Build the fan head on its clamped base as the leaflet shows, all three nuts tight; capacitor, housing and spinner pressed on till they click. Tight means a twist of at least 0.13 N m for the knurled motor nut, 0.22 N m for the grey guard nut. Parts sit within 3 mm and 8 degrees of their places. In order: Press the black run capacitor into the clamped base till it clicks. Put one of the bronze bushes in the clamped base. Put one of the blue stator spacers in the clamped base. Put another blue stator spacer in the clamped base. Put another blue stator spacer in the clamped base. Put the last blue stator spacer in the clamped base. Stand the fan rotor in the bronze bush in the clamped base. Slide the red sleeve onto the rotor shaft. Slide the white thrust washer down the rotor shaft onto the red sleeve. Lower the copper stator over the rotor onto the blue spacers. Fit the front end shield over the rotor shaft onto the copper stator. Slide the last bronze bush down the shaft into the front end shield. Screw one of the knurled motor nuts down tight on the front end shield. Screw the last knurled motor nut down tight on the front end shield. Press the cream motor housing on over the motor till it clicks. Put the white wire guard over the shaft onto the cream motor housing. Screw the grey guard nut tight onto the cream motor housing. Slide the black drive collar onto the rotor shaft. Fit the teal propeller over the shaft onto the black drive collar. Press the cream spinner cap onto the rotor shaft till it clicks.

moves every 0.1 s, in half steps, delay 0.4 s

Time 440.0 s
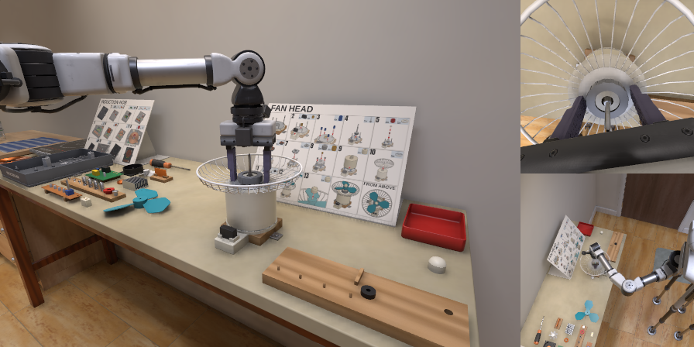C518 R491556395500600500600500490065e407499363

R500500500500392500500e503506501
R500498500500402500500
R500500500500438500500
R500500500500476500500
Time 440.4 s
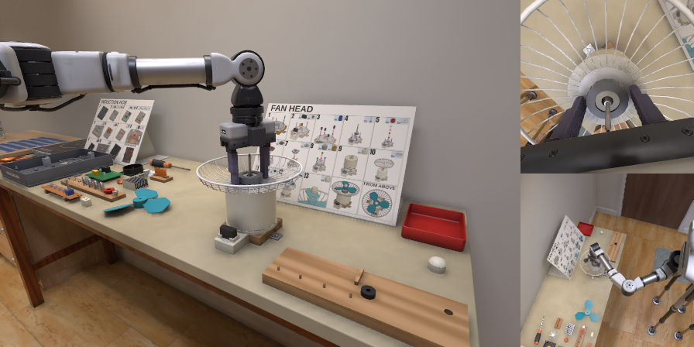C518 R491556395500600500577500563065e407498363

hold
R500500500500500500482
hold
hold
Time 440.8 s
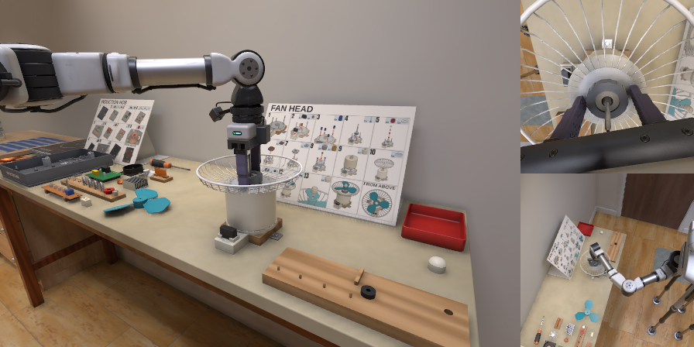C518 R491556395500600500530500595065e407499363

hold
hold
hold
R500500500500544500495
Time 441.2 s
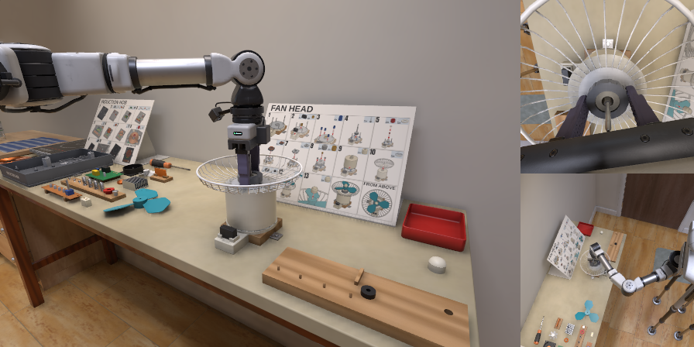C518 R491556395500600500530500595052e407499363

R500500500500588500500
R500500500500606500500
R500500500500606500500
R500500500501606502500
R500500500501606502500
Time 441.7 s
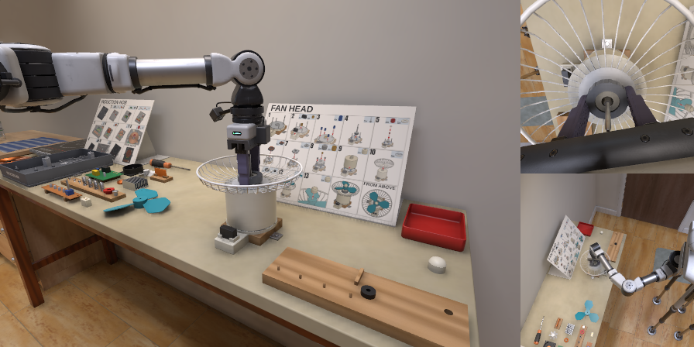C518 R491556395500600500541500591051e407499363

R500500500500606500500
R500500500500606500500e497508499
R500500500501606502500
R500500500501606502500
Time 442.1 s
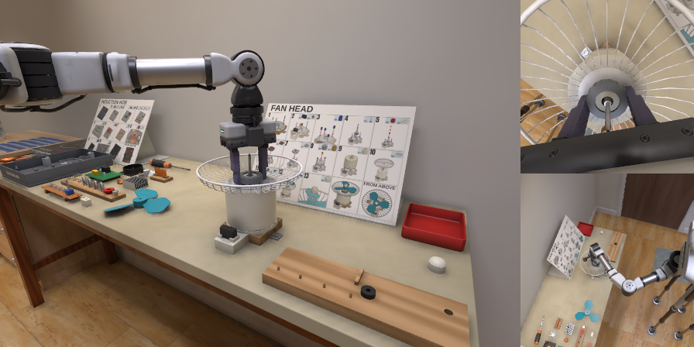C518 R491556395500600500593500536051e407498363

R500500500501608502500
R500500500500608500500
R500500500500606500500
R500500500501606502500
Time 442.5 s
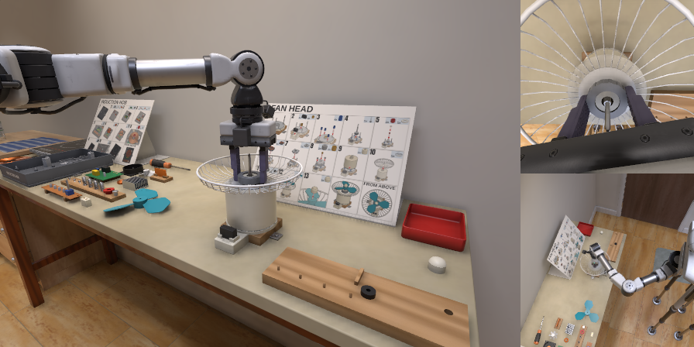C518 R491556395500600500591500460051e407499363

R500500500503606501500
R500500500500606500500
R498500501500606500500
R500500500500606500500e497506499
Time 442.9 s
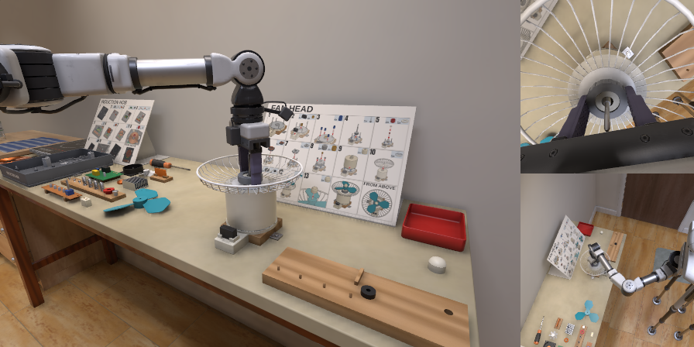C518 R491556395500600499536499407051e407499363

R500500500503606501500
R500500500503606501500
R500500500500606500500
R500500500500606500500
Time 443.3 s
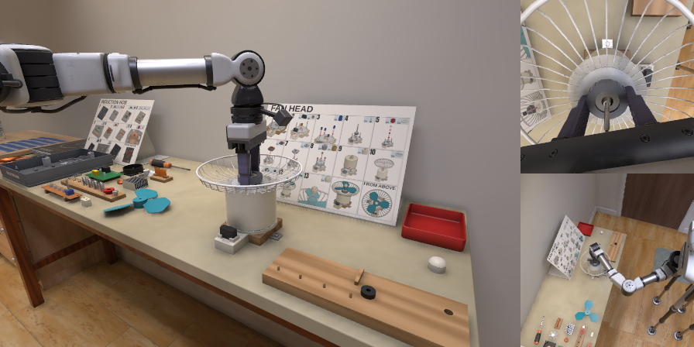C518 R491556395500600499459499409051e407499363

R501500502500608500500
R500500500500608500500
R500500500500606500500
R500500500500606500500e498508501
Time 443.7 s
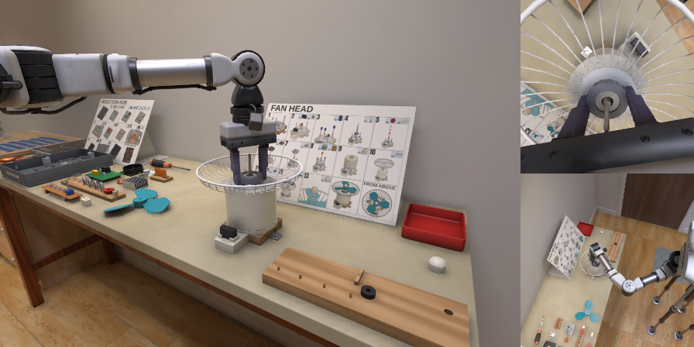C518 R491556394500600500407500464051e407499363

R500498500500606500500
R500500500500598500514
R500500500500562500500
R500498500500524500500
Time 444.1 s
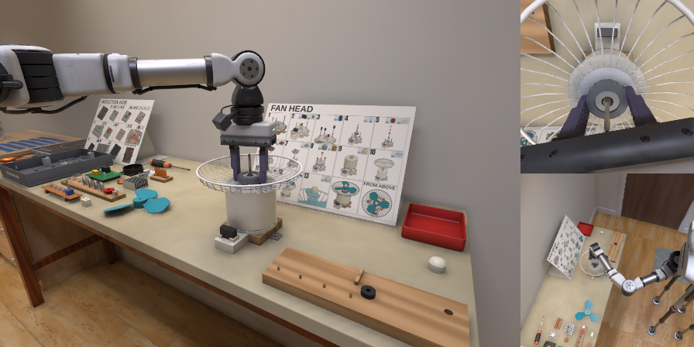C518 R491556395500600500409500541051e407499363

hold
hold
R500500500
R500502500500492500500
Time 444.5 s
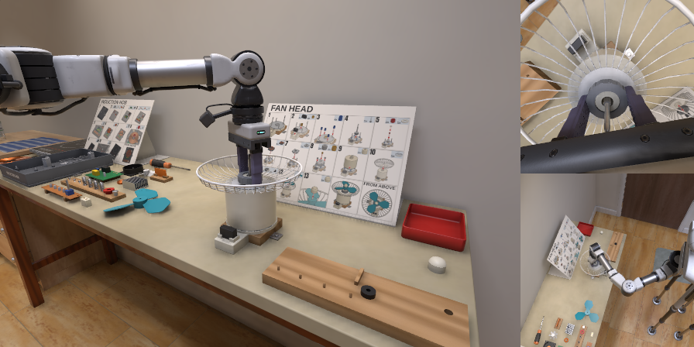C518 R491556395500600500452500588051e407500363

R500502500500456500500
R500500500500416500500
R500500500500398500500
R500500500500394500500
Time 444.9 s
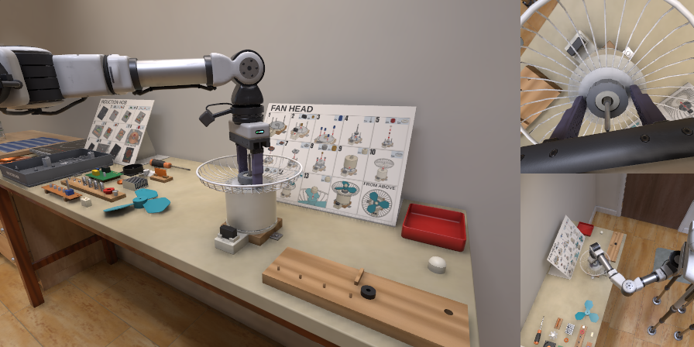C518 R491556395500600500454500589065e407500363

R500500500499394498500
R500500500499394498500e501508502
R500500500500394500500
R500500500500394500500
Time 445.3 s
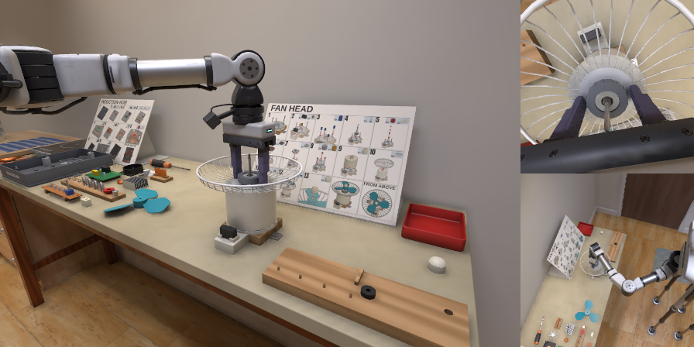C518 R491556395500600500417500555065e407499363

R500500500500394500500
R500500500500394500500
R500500500500394500500
R500500500500392500500
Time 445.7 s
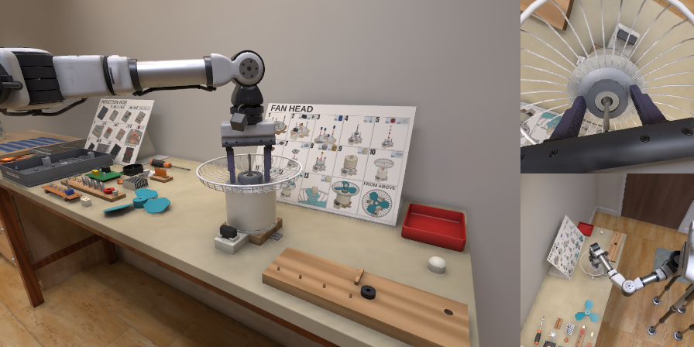C518 R491556395500600500402500480065e407500363

R500500500499392498500
R500500500501394497500
R500500500500394500500
R500500500500402500500
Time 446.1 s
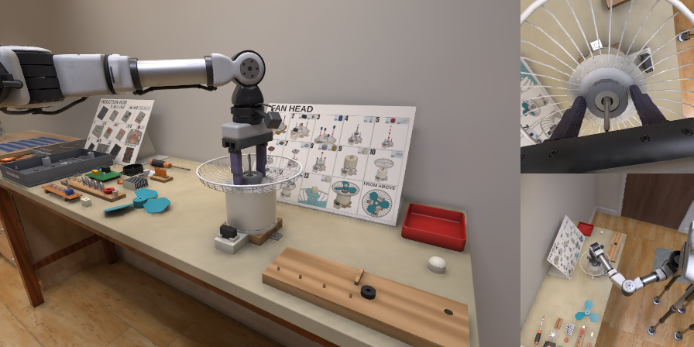C518 R491556395500600500444500417065e407499363

R500500500500438500500
R500498500500476500500
hold
R502500499500500500460
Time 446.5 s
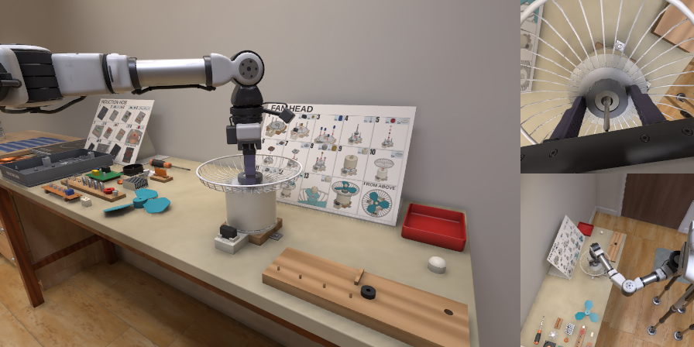C518 R491556395500600500520500402065e407499363

R500500500500502500460
R500500500500502500460
hold
hold
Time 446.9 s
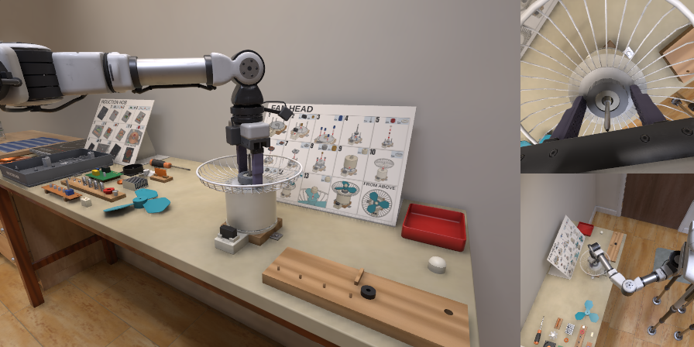C518 R491556395500600500546500411065e407498363

R500500500500500500460
R500500500500506500490
R500500500500540500490e497508499
R500500500500578500490
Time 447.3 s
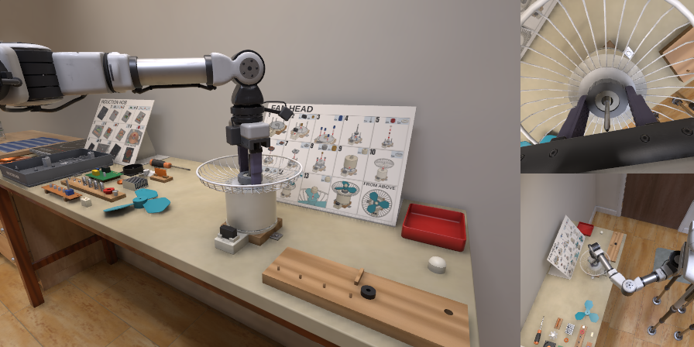C518 R491556395500600500546500411052e407498363

R500500500500598500500
R500500500500602500500
R500500500500602500500
R500500500500600500500
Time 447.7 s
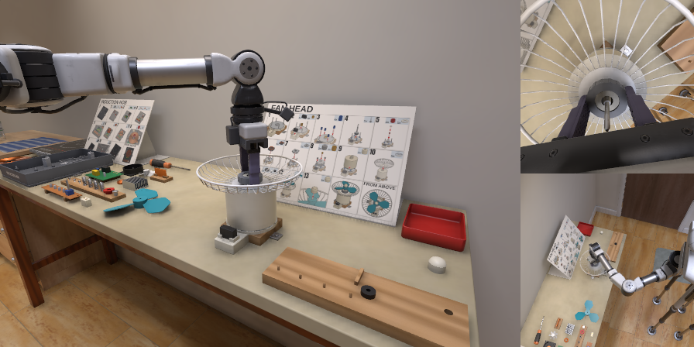C518 R491556395500600500527500404051e407499363

R500500500500600500500
R500500500501602502500
R500500500501602502500
R500500500500594500500e501510502
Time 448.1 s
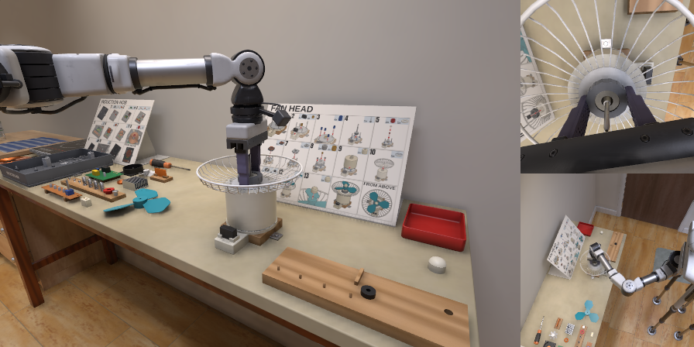C518 R491556395500600500455500411051e407499363

R500500500500560500500
hold
hold
hold
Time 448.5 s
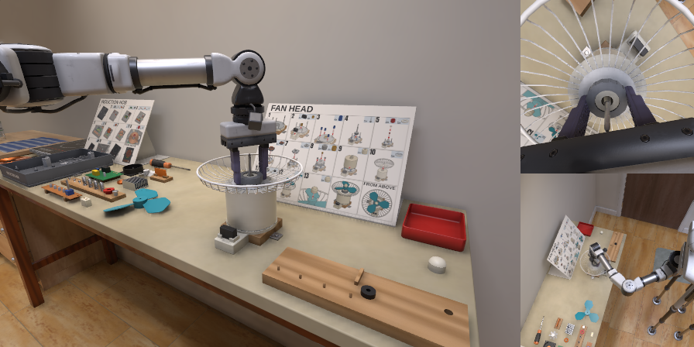C518 R491556395500600500406500465051e407499363

R500500500500516500500
R500500500500528500500
R500500500500522500500
hold
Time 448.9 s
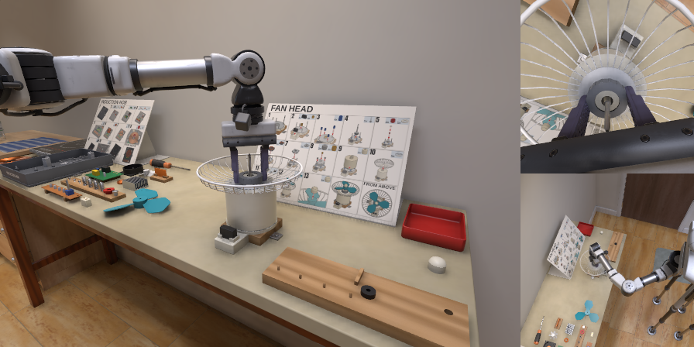C518 R491556395500600500402500482051e407500363

hold
R500500500502516499500
R500500500502528499500
R500500500500522500500
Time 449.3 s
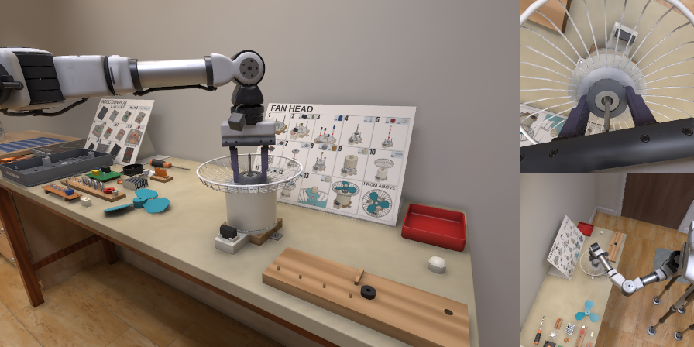C518 R491556395500600499400500496051e407500363

hold
hold
R500500500500516500500
R500500500500528500500
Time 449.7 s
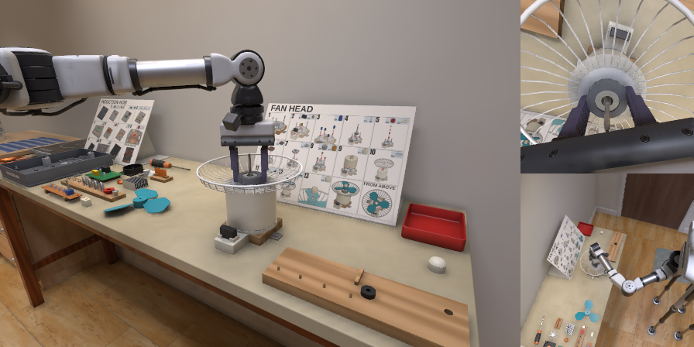C518 R491556395500600500400501508051e407500363

R500500500501522502500
hold
hold
hold
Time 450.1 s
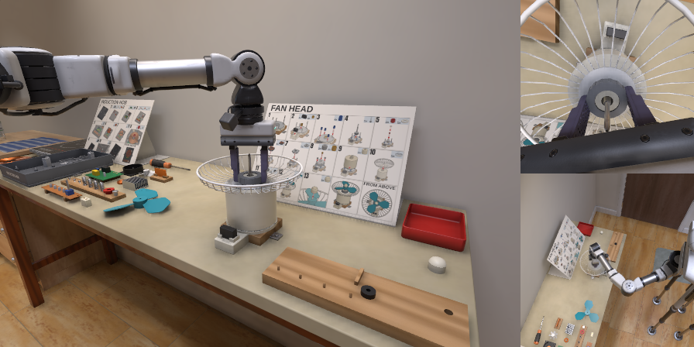C518 R491556395500600499402500517051e407500363

R498500501500514500500
R498500501500528500500
R500500500502522499500
hold
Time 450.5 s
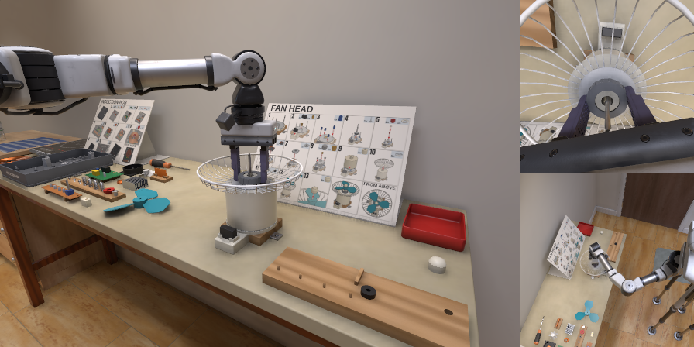C518 R492556395500600500403500524051e408500363

hold
R500500500500500500500
R500500500500502500500
R500500500500516500500
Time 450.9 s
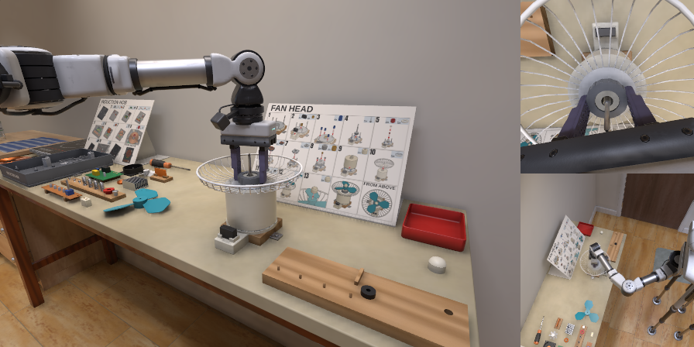C518 R491556395500600500407500537051e407500363

R500500500501528502500
R500500500501522502500
hold
hold
R498500501500514500500
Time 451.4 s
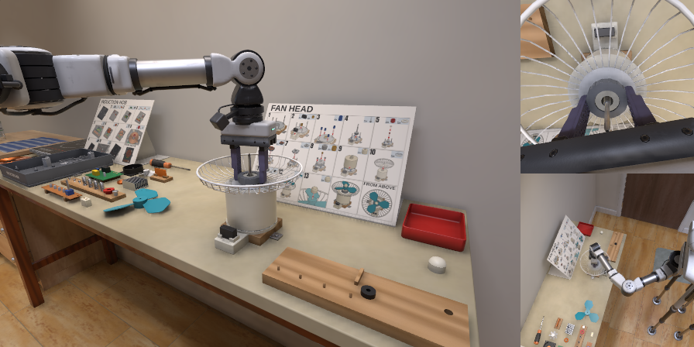C518 R491556395500600500409501541051e407500363

R498500501500528500500
R500500500502522499500
hold
hold
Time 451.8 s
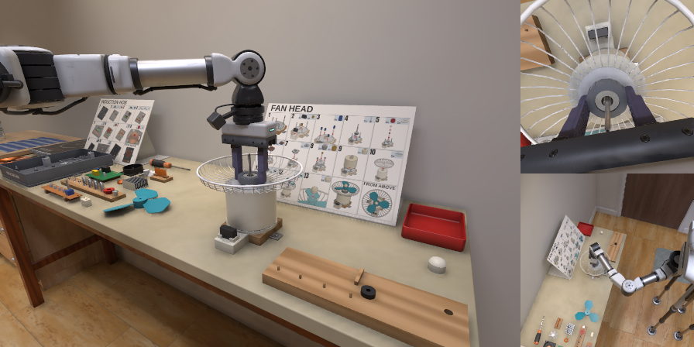C518 R491556395500600500413500550051e407500363

R500500500500500500500
R500500500500502500500
R500500500501516502500
R500500500501528502500
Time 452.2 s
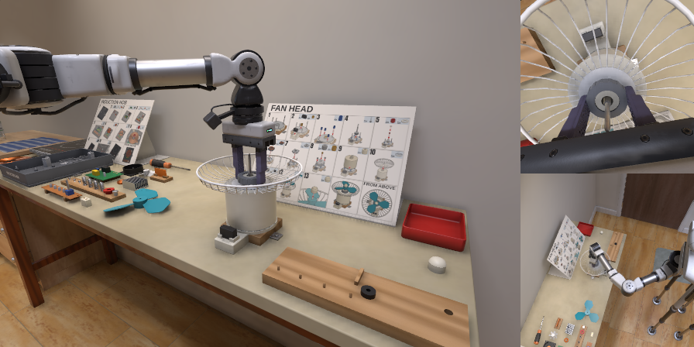C518 R491556395500600500421500561051e407500363

R500500500500522500500
hold
hold
hold
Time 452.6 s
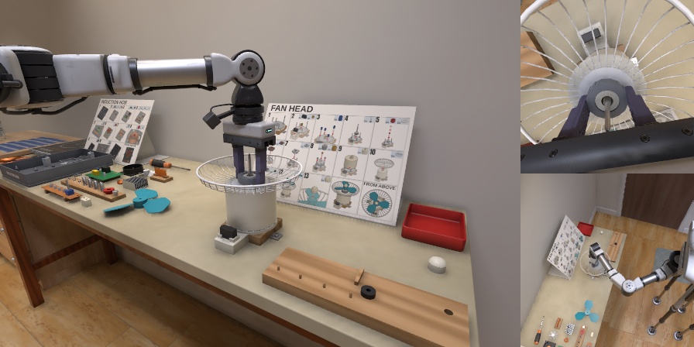C518 R491556395500600500426500567051e407499363

R500500500500516500500
R500500500500528500500
R500500500500522500500
hold
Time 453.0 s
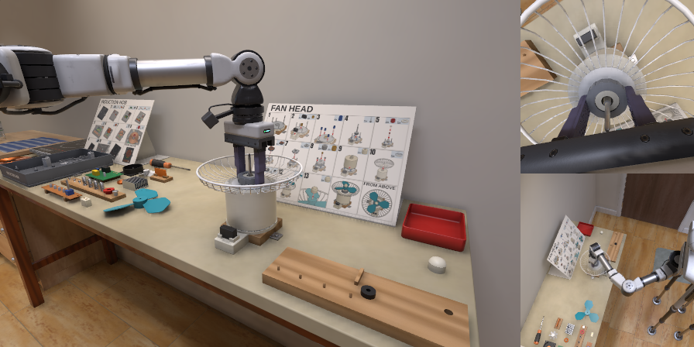C518 R491556395500600500430500572051e407499363

hold
R500500500502514499500
R500500500502528499500
R500500500500522500500
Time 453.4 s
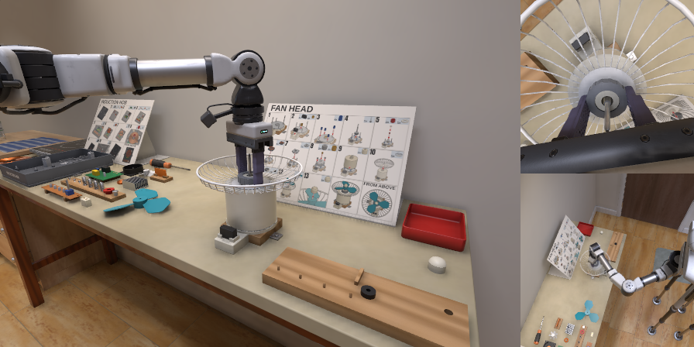C518 R491556395500600499441501581051e407499363

hold
hold
R500500500502500499514
hold
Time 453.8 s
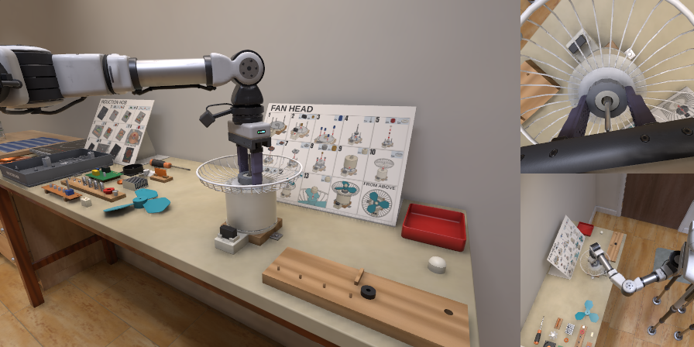C518 R491556395500600500451500587051e407499363

hold
R500500500500500500500
hold
hold
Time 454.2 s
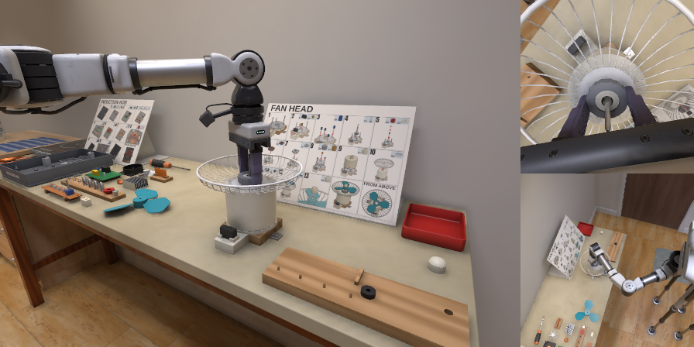C518 R491556394500600500452500588051e407499363

R500500500500494500500
R500500500500456500500
R500500500500416500500e500506500
R500500500500398500500
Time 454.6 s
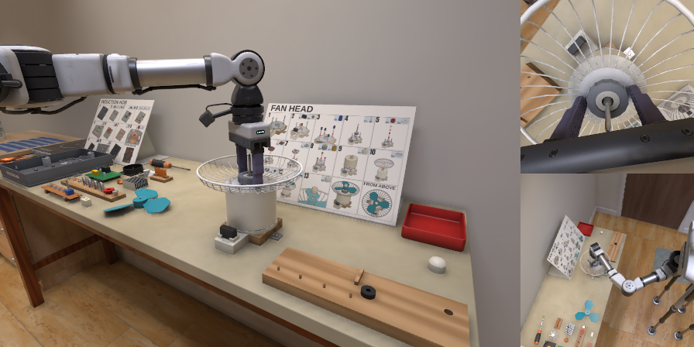C518 R491556394500600500452500588065e407499363

R500500500500394500500
R500500500500394500500
R500500500499394498500
R500500500499394498500
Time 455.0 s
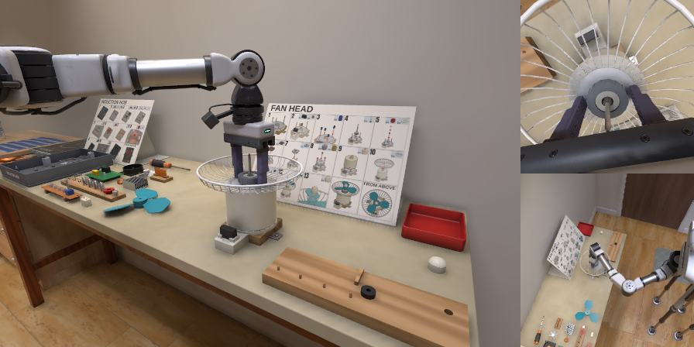C518 R491556394500600500421500562065e407500363

R498500501500400500500
R500500500500438500500
R500500500500478500500
R500500500500496500500
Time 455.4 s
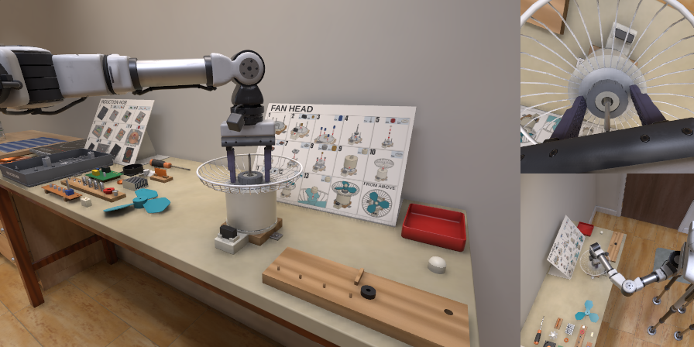C518 R491556395500600500401500488065e407500363

R500500500500500500460
R500500500500500500460
R500500500500500500460
hold
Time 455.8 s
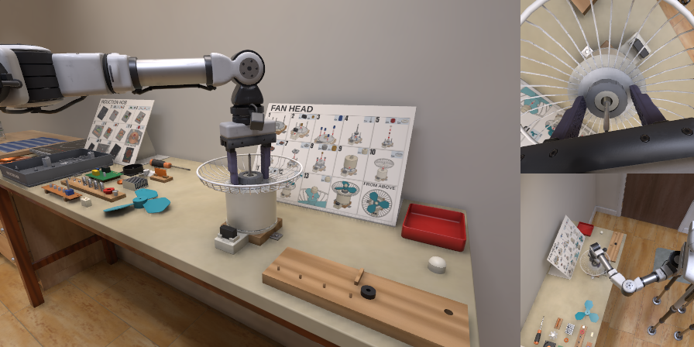C518 R491556395500600500412500452065e407499363

R500500500500500500460
R500500500500500500490
R500500500500504500490
R500500500500516500490
R500500500500528500500
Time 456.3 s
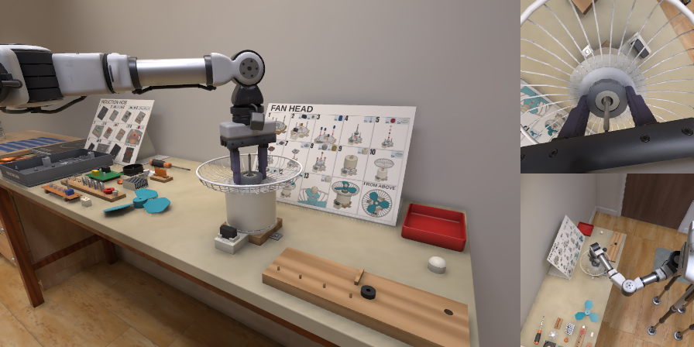C518 R491556395500600500412500452051e407499363

R500500500500522500500
hold
hold
hold
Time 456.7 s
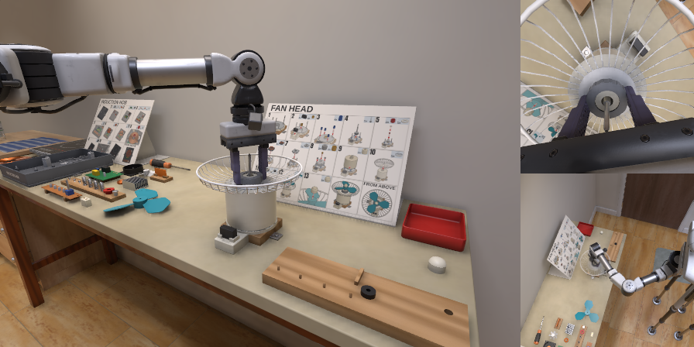C518 R491556395500600500409500459051e407499363

hold
R500500500500514500500
R500500500500528500500
R500500500500522500500
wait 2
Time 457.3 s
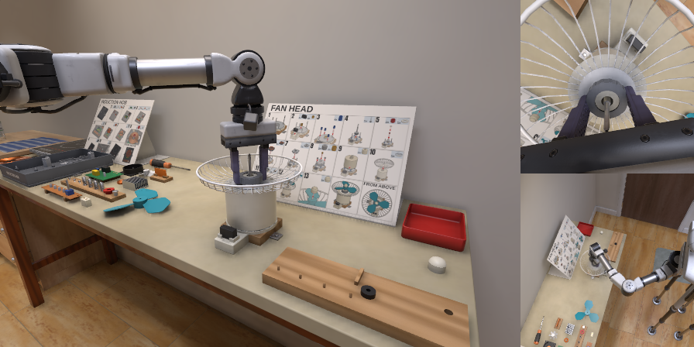C518 R491556395500600500406500465051e407499363

R500500500500516500500
R500500500500530500500
R500500500500522500500
R500500500500508500500
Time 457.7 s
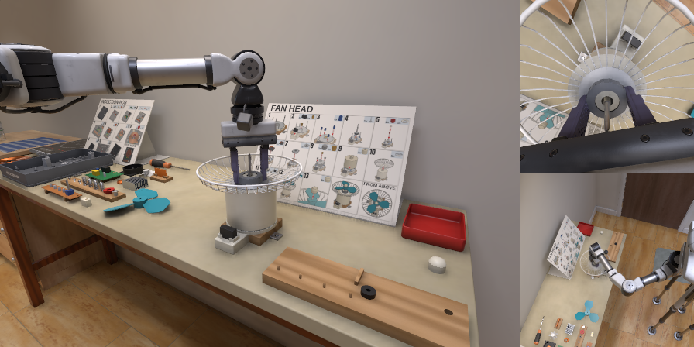C518 R491556395500600500402500478051e407499363

hold
hold
R500500500500516500500e498510501
R500500500500528500500
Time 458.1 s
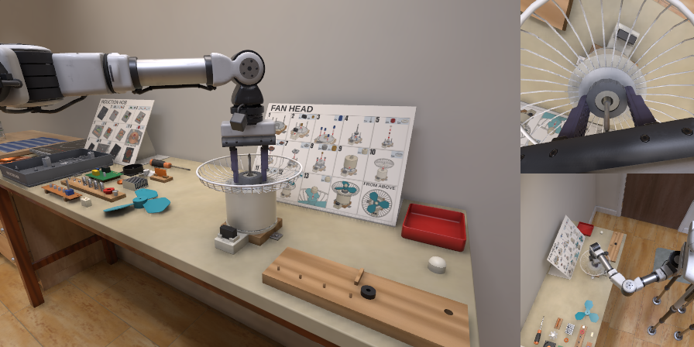C518 R491556395500600500400500492051e407499363

R500500500500522500500
hold
hold
R500500500500514500500
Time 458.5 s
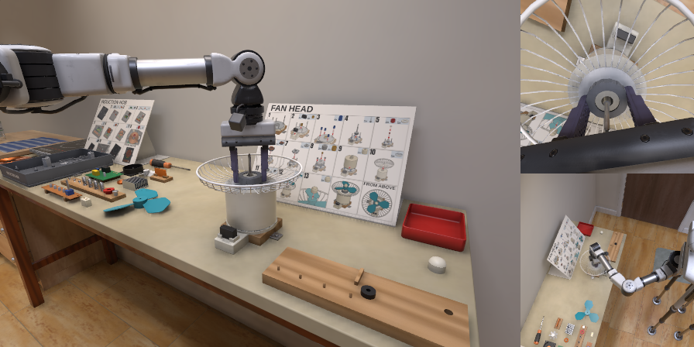C518 R491556395500600500400500497051e407500363

R500500500500528500500
R500500500500522500500
hold
hold
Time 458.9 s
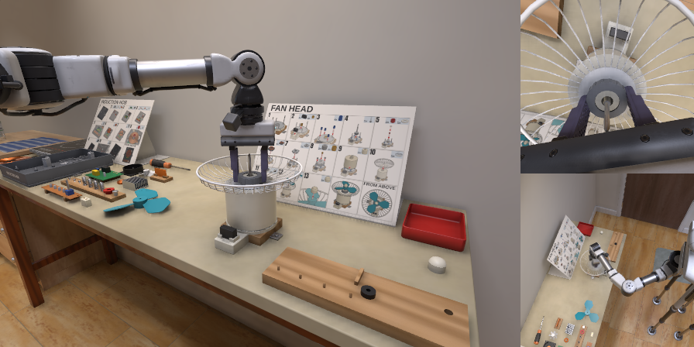C518 R491556395500600500400500506051e407500363

R500500500500516500500
R500500500500530500500
R500500500500522500500
hold
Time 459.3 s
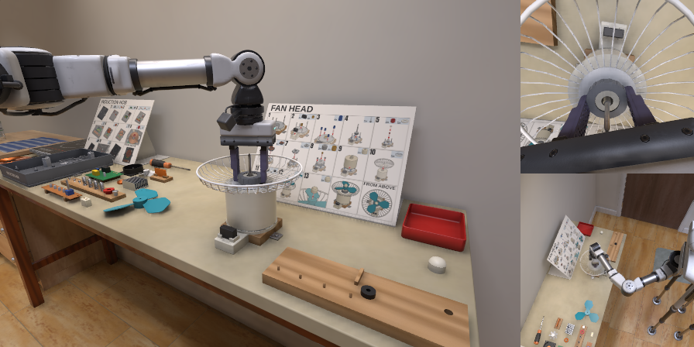C518 R491556395500600500402500520051e407500363

hold
R500500500500516500500
R500500500500528500500
R500500500500522500500
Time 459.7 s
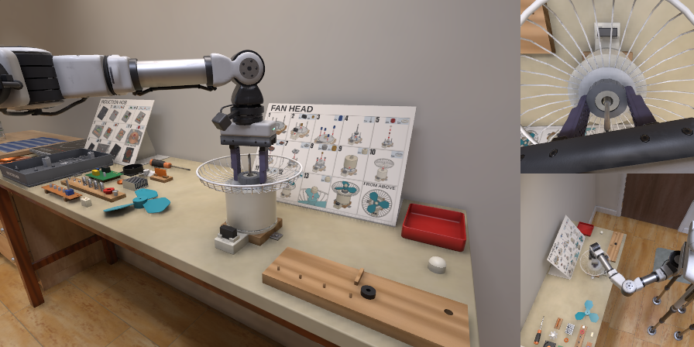C518 R491556395500600500406500533051e407500363

hold
hold
R500500500500534500500
R500500500500568500500
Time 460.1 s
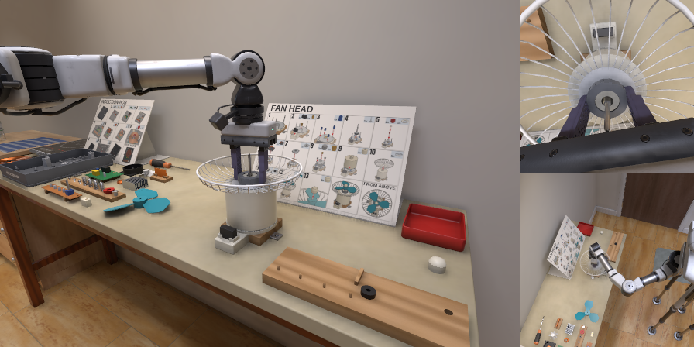C518 R491556395500600500410500543051e407500363

R500500500500582500500
R500500500501578502514
R500500500501550502500
R500500500500518500500
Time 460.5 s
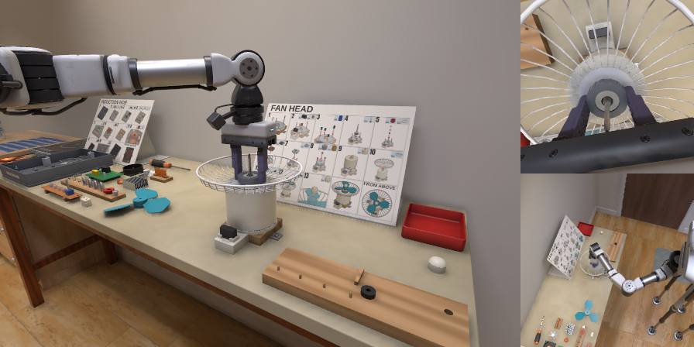C518 R491556395500600500416500554051e407500363

hold
hold
hold
R500500500500492500500
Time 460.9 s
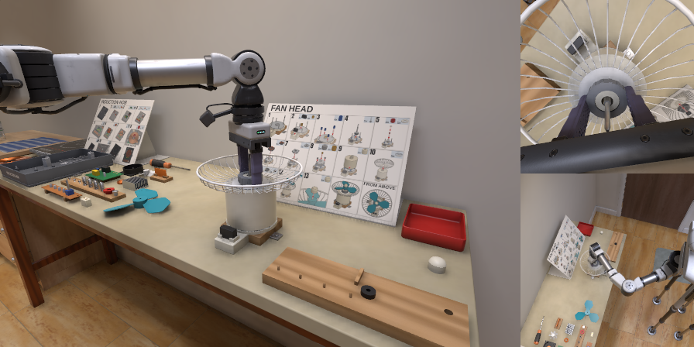C518 R491556395500600500454500589051e407499363

R500500500500456500500
R500500500500418500500e500506500
R500500500500398500500
R500500500500394500500
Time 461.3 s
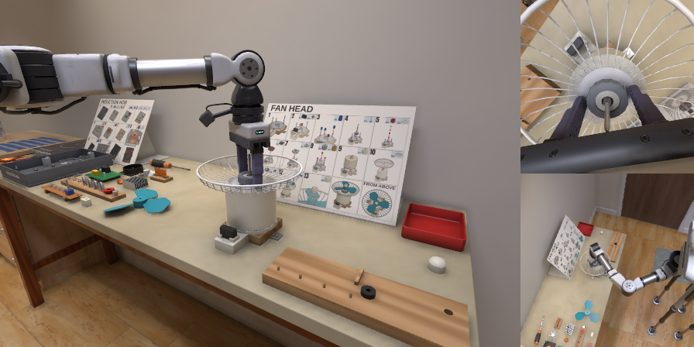C518 R491556395500600500454500589065e407499363

R500500500500394500500
R500500500499394498500
R500500500499392498500
R500500500500392500500
